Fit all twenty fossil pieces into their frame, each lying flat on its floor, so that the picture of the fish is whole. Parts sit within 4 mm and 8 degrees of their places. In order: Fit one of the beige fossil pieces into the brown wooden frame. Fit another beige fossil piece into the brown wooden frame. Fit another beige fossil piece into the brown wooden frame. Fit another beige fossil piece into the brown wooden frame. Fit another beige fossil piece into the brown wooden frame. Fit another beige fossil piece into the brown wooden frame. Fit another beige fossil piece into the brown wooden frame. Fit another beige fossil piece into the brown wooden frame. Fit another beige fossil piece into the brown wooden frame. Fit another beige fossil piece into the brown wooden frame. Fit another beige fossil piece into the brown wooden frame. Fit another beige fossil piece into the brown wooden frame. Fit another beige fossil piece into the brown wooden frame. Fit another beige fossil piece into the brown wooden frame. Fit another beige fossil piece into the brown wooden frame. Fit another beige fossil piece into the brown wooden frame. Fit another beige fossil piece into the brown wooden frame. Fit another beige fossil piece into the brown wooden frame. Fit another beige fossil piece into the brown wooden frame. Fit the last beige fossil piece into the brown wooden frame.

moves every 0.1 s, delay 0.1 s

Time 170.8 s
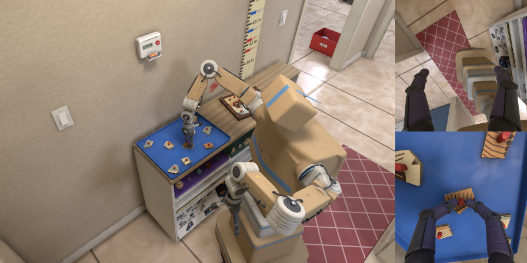C545 R488810544500600500543500410013t500486646i500515647e521696565 L534772403499600500469500595126t500575646i500426647e572696358

R502499499t500501500i500499500
R502498499t500503498i500493497
R503495499t500507496i500487494
R503491498t500511495i500483492
R503489498i500485493
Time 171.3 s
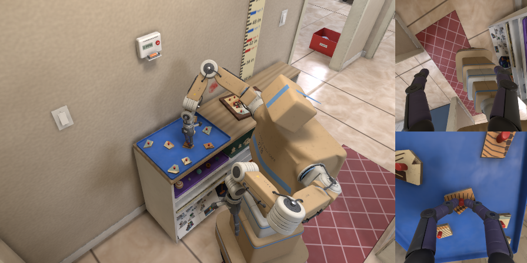C545 R488809544500600500543500410007t500488646i500512646e521696565 L534772403499600500469500595126t500575646i500426647e572696358

R502491498
R502495499
hold
hold
R503500498
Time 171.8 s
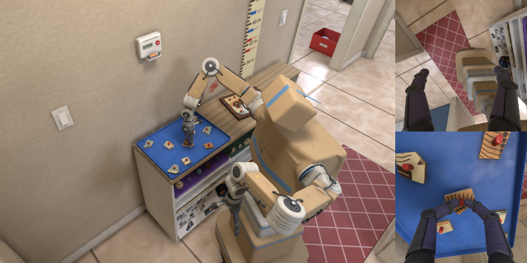C545 R488806544500600500543500410006t500489645i500512646e522693566 L534772403499600500469500595126t500575646i500426647e572696358

R503499498
R505495500
R508491504500499500500
R517487514500496500500
R528485525500494500500
R537488534500492500500
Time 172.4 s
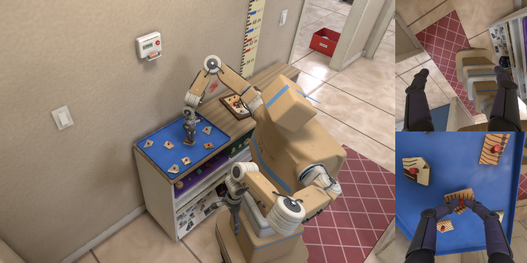C545 R491802547500600500545500411006t500489645i500512646e526691569 L534772403499600500469500595126t500575646i500426647e572696358

R542493539500491499500
R544498542500490499500
R544500542501489499500e537507532
R544500541501489499500e536501522
R544500541501490499500e534495514
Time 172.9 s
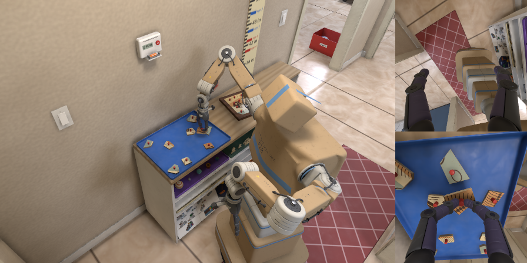C545 R511799567499600499559499420006t500489645i500512646e548690589 L534772403499600500469500595126t500575646i500426647e572696358

R544500542501490500500e531492508
R544500543501489500500
R544500543501489499500
R544500544501489499500
R545500544501489500500
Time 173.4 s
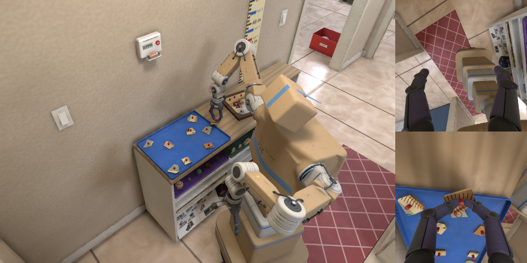C545 R532799589499600499573500432006t500489645i500512646e569682592 L534772403499600500469500595126t500575646i500426647e572696358

R544500543501489500500
R545500543501489499500
R544500542501490499500
R544500542501490500500
R545500543501489500500
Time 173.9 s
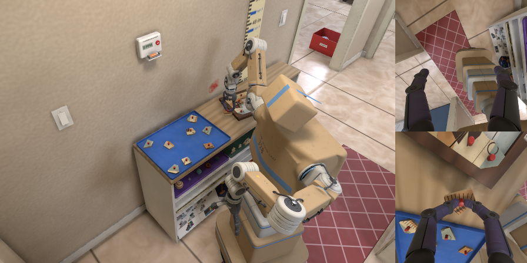C545 R554799611500600499584500446006t500489645i500512646e582679590 L534772403499600500469500595126t500575646i500426647e572696358

R544500543501489500500
R543500542501489499500
R543500543501489499500
R543500541501489500500
R543500541501490500500
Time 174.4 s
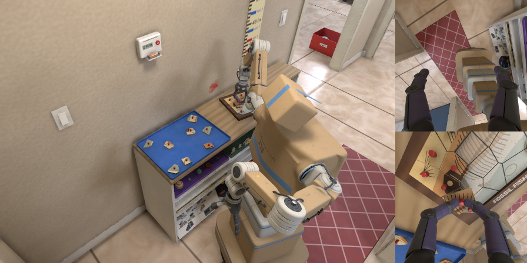C545 R576799634500600499593500463006t500489645i500512646e587683593 L534772403499600500469500595126t500575646i500426647e572696358

R542501541501490500500
R540501539501490499500
R535502533501491499500
R525503522501494500500
R515505512501497500500
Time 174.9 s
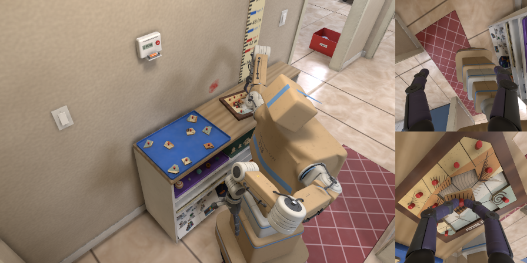C545 R594799653500600499598500479006t500489645i500512646e593696600 L534772403499600500469500595126t500575646i500426647e572696358

R507504503
R503503499
hold
hold
hold
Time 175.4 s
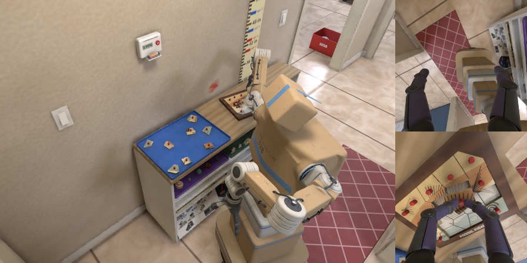C545 R599801658500600500599500483006t500489645i500512646e594700601 L534772403499600500469500595126t500575646i500426647e572696358

R502501498
hold
hold
hold
R501505498e494519508
R501510498e495523509
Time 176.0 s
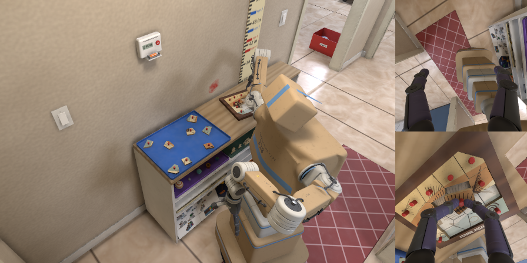C545 R599801658500600500599500483006t500489645i500512646e594700601 L534772403499600500469500595126t500575646i500426647e571696358

R500512498e493524509
R501510498
R502508497
R503507497
R502506499
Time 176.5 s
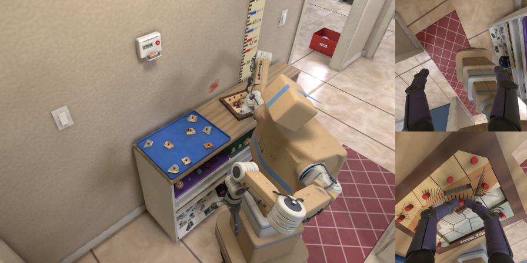C545 R599806659500600500599500483006t500489645i500512646e596704602 L534772403499600500469500595126t500575646i500426647e571696358

R502504501
R503503502
R503502501
R502503499
R502503497e491521507
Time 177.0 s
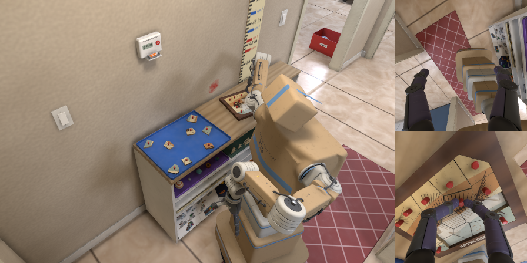C545 R599808661500600500599500483006t500489645i500512646e596707603 L534772403499600500469500595126t500575646i500426647e571696358

hold
hold
hold
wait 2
R502501496499500500500
hold
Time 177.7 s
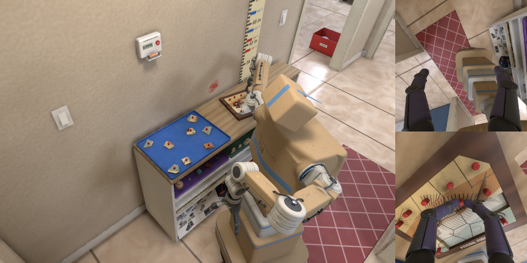C545 R599808661500600500599500483006t500489645i500512646e597708603 L534772403499600500469500595126t500575646i500426647e571696358

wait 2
Rt500505498i500492497
Rt500501500i500499500
R502499496t500498500i500502500
R502497496t500496500i500504500
R502492496t500489500i500510500
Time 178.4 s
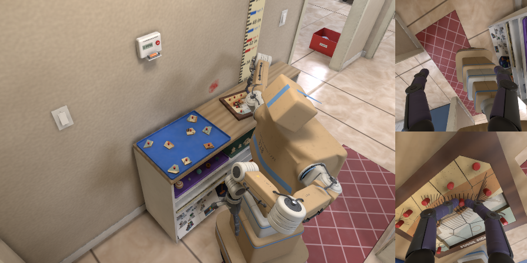C545 R599808661500600499599500483010t500487646i500514646e596709604 L534772403499600500469500595126t500575646i500426647e571696358

R503486496t500489500
R503484496t500493500
R502488495500500500500
R502494496
hold
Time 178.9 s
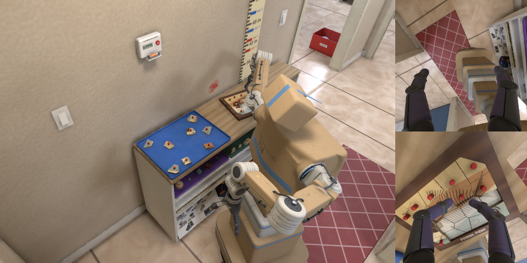C545 R599802661500600500599500484030t500476646i500523647e596704602 L534772403499600500469500595126t500575646i500426647e572696358

hold
hold
hold
B505502500
B514507500
B523512500
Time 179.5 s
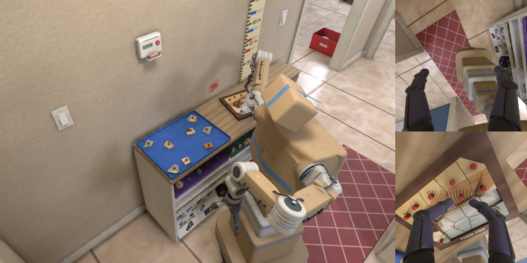C545 R598802661500600499599500484030t500476646i500523647e595704602 L534772403499600500469500595126t500575646i500426647e571696358

R501499493 B532516500
B540519501
B545522501
B549524500
B551525500
